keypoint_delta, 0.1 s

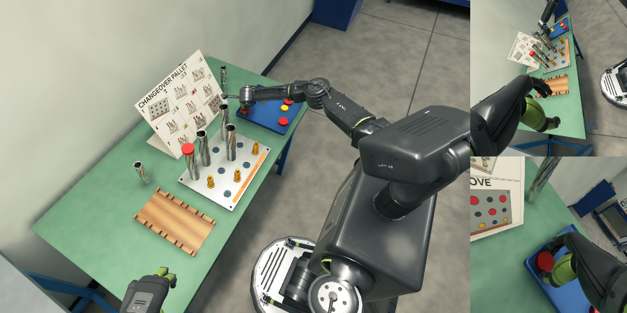R 46 955 920, 1 100 0, 11 0 99, 39, tips 15 21 124, 24 74 125, 6 74 125, -10 40 61, -21 39 55. L -155 641 50, 0 100 0, -10 0 -100, 52, tips 15 -14 124, 24 -80 125, 6 -80 125, -10 -40 66, -22 -39 59. Base. Camera 977, 0 83 56, 100 0 0

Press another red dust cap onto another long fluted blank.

R500485500501500515498500486t502527492i498484497m500486496r500500497l500500498 L500500500499500496500500505t500500499i500500500m501500501r500500500l500500500 B500500500
